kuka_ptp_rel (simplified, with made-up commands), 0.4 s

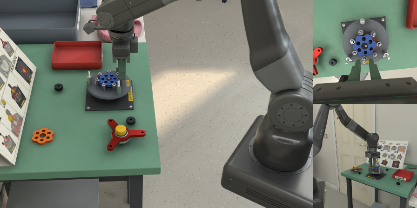R joints -13 35 89 0 56 -20, 538 46 929, 0 0 -100, 56 -83 0, 20. Torso joints 432. Base. Camera -81 912 1705, 38 -66 -64, -85 -52 3

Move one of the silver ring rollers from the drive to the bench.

PTP_REL {A1 -0.07, A2 1.83, A3 1.19, A4 0.00, A5 -3.03, A6 0.08}
